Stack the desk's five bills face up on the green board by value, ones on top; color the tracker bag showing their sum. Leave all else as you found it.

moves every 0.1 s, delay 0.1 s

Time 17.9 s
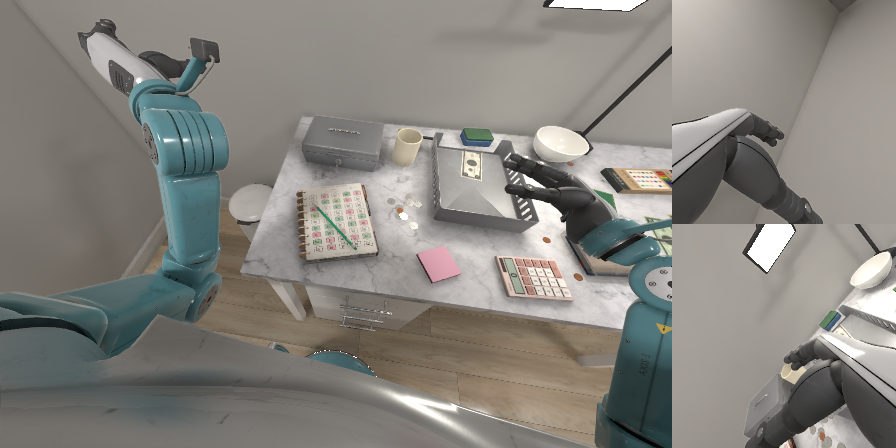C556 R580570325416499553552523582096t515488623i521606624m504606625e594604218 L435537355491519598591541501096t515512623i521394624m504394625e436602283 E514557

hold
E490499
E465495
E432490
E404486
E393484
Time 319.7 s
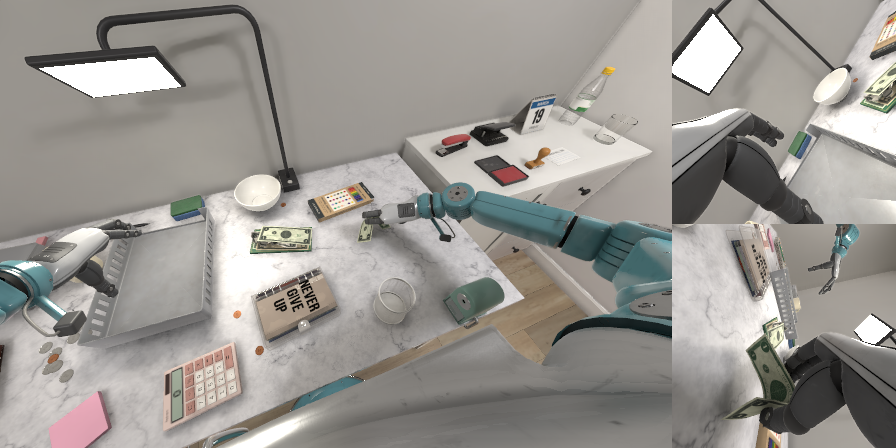C551 R532630359463578550408474472041t515518624i521574625m504573625e615572294 L399599306485595529499529404096t515513623i521394624m504394625e375557203 E480552

R500510500t500493501i501507501m500507501
R500507500t500480501i500520502m500522502
R500505500t500472499i500530499m500530500
R500504500t500478498m500524499
R500503500i500512497m500513498
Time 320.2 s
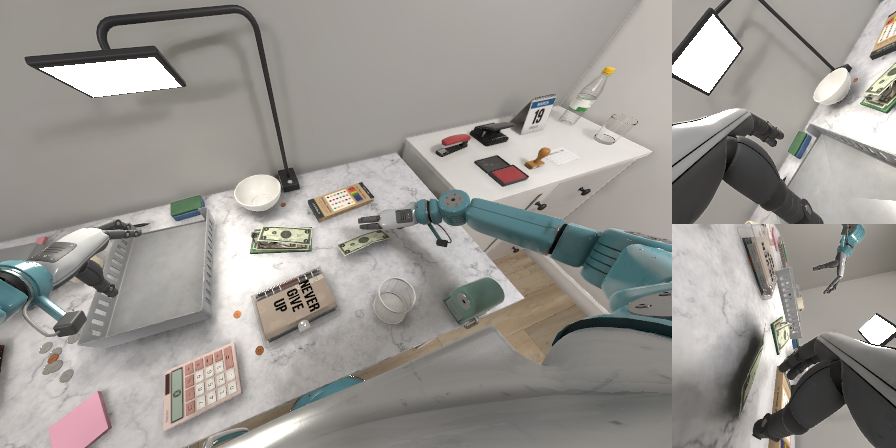C551 R532635359463578550408474472079t515500626i521594627m504593627e613575293 L399599306485594529499529404096t515513623i521394624m504394625e375557203 E480552

R500503500t500496499
R500503500
hold
R500501500
R500501500
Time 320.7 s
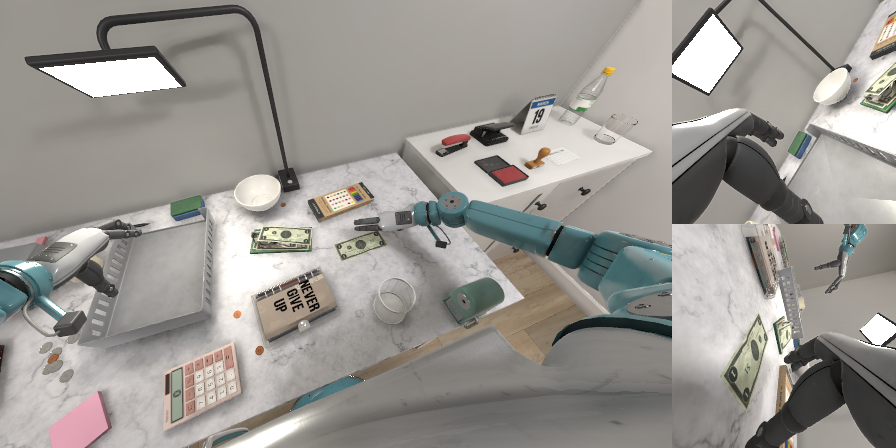C551 R532637359463578550408475472096t515488623i521606624m504606625e612576293 L399599306485595529499529404096t515513623i521394624m504394625e375557203 E480552

R500502500
hold
hold
hold
R500499500
R500497500
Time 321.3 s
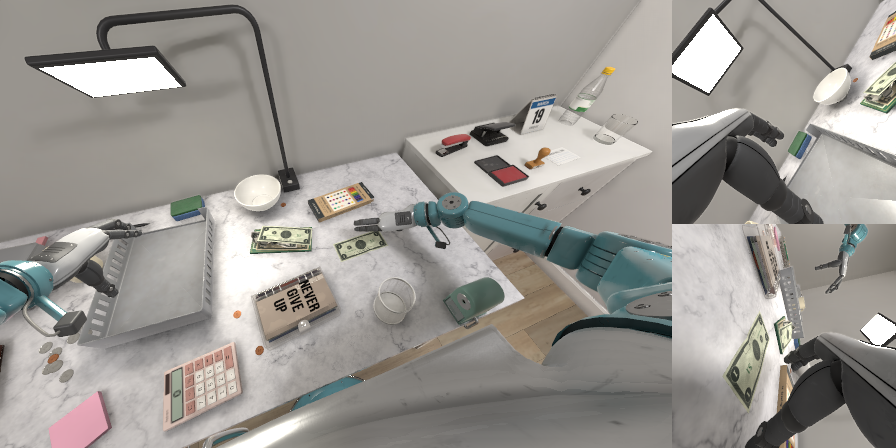C551 R532637359463578550408474472096t515488623i521606624m504606625e612577293 L399599306485594529499529404096t515513623i521394624m504394625e375557203 E480552

R500490500
R500483498499500499500
R499477492495500493500
R499475485491499486500
R500477481488499483500
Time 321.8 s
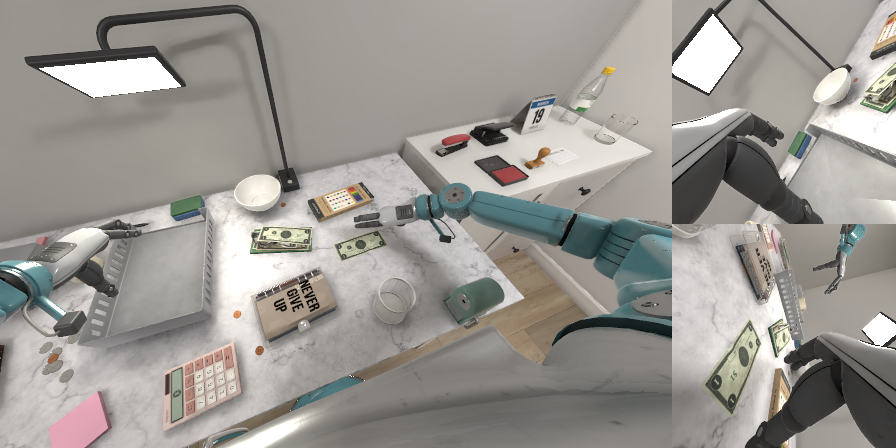C551 R532629356469583547406480472096t515488623i521606624m504606625e615570295 L399599306485594529499529404096t515513623i521394624m504394625e375557203 E480552

R501482480487499482500
R501488485489500486500
R501492490493500490500
R500496495496500495500
hold
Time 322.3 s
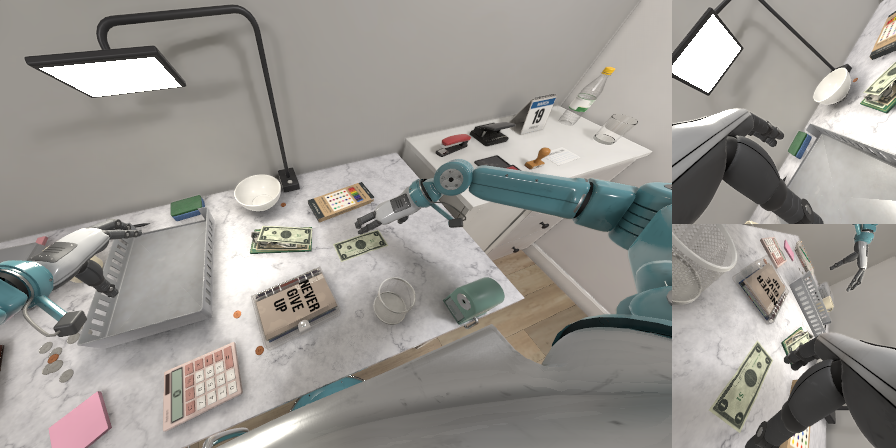C551 R533622348491594532404500473096t515488623i521606624m504606625e616559301 L399599306485595529499529404096t515513623i521394624m504394625e375557203 E480552

hold
R494506500497499499500e493502507
R488513500493497498500
R481520501489495497500
R478525500486495496500
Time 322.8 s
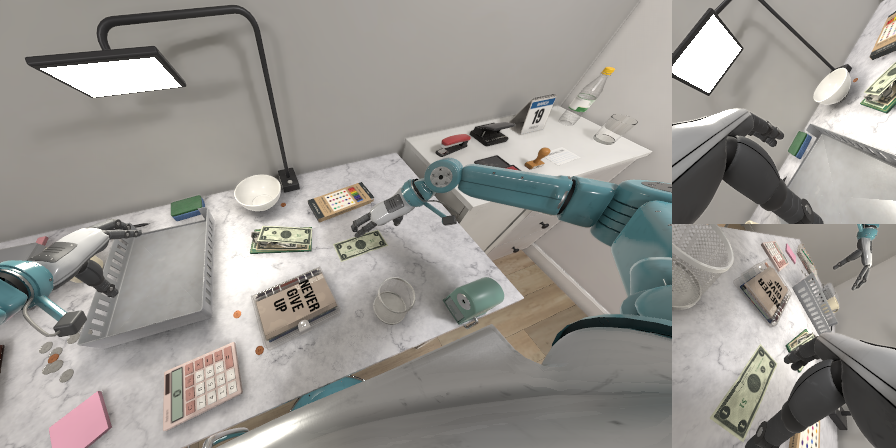C551 R530626348492597524404500470096t515488623i521606624m504606625e612561304 L399599306484594529499529404096t515513623i521394624m504394625e375557203 E480552

R480526500487495496500
R484524500490496497500
R489521499494497498500
R494518499497499499500
R498516500498500500500
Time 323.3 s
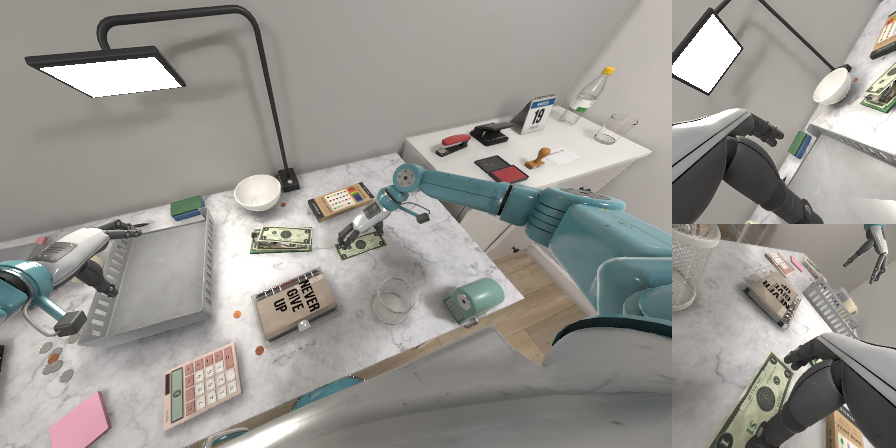C551 R522639346497600506407499463096t515488623i521606624m504606625e597571311 L399599306485595529499529404096t515513623i521394624m504394625e375557203 E480552

R499514500499500500500t500504501i500497501m500497500
R499509500t500509501i500492501m500491500
R500505500t500513501i500489501m500488500
Rt500513501i500488500m500488500
R501501500i500489500m500487500
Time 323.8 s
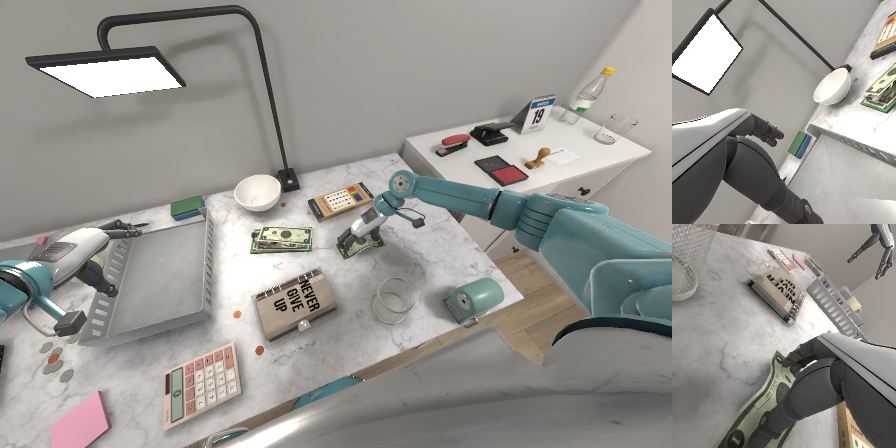C551 R521643347496600504407498463086t515495624i521596625m504597625e594574311 L399599306485594529499529404096t515513623i521394624m504394625e375557203 E480552

Ri500488500m500488500
Rt501507499i500488500m500488500
R500501499t501510500i500489500m500490500
R501500500t500512500i500495500m500495500
R501499500t500511500i500496500m500497500
